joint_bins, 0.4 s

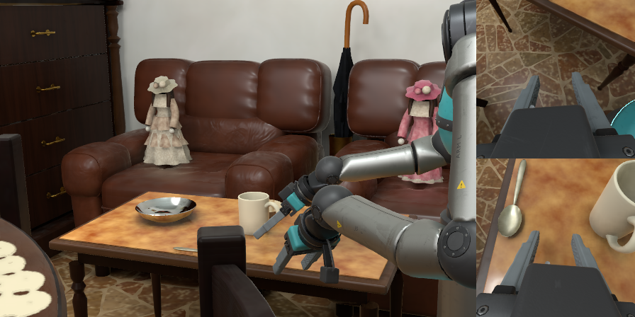R joints 9 32 -24 85 11 -38 30, 504 -261 496, 73 -1 -69, -1 -100 1, 45. L joints -9 38 -29 121 36 -47 -11, 330 59 552, 47 -54 -69, -75 -66 0, 45. Torso joints 22. Camera -9 1113 1007, 38 -90 -22, -93 -38 -3

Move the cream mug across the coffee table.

123 132 130 139 128 123 130 143 128 128 128 128 128 128 128 143 128
